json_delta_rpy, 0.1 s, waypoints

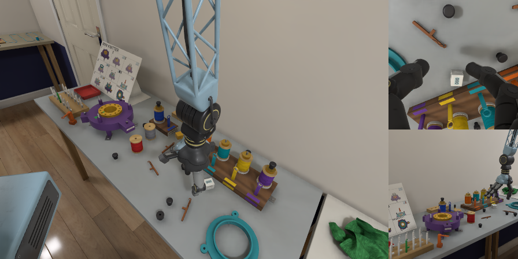R 268 -436 114, 5 -1 -100, 99 13 5, 56, tips 0 -50 176, 30 124 157, 0 30 178, -30 121 160. Base. Camera -114 -321 645, 75 -22 -63, -22 -97 8

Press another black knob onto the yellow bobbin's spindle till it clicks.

{"arm": {"position": {"x": -17.0, "y": 61.0, "z": -20.2}, "rotation": {"roll": 0.9, "pitch": -0.6, "yaw": 6.9}, "grip": 0.24, "thumb": {"thumb_x": 0.0, "thumb_y": 17.9, "thumb_z": 0.1}, "index": {"index_x": 0.0, "index_y": -0.1, "index_z": 0.0}, "middle": {"middle_x": 0.0, "middle_y": -4.0, "middle_z": 0.0}, "ring": {"ring_x": 0.0, "ring_y": 4.5, "ring_z": -4.3}}, "base": {"forward": -0.4, "left": 0.0, "turn_left": 0.0}}
